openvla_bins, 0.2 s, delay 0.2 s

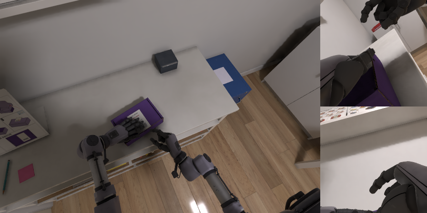R -35 148 730, -89 -18 42, 8 -97 -23, 11, tips 15 40 124, 24 87 125, 5 44 66, -12 42 59, -27 39 54. L -161 160 820, 28 21 94, -75 65 8, 28, tips 56 -104 74, 30 -141 100, 5 -153 102, -20 -147 95, -44 -122 85. Base. Camera 1662, 0 -42 -91

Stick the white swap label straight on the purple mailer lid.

128 128 128 128 128 128 27 128 128 128 128 128 128 128 128 128 128 128 128 128 128 128 129 128 128 128 128 128 76 128 128 128 128 128 128 128 128 128 128 128 128 128 128 128 128 128 128
